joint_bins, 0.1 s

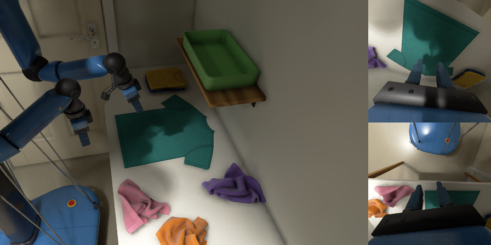R joints -44 -9 118 -1 -107 22, 298 -13 987, 3 0 -100, -36 93 -1, 36. L joints -17 2 109 -11 -96 36, 490 132 1014, 29 10 -95, -36 93 -1, 36. Torso joints 845. Base. Camera 528 -727 1759, 13 70 -70, 99 -12 7

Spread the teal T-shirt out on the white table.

128 128 128 128 128 128 98 127 128 127 128 129 129 98 128 128 128 128
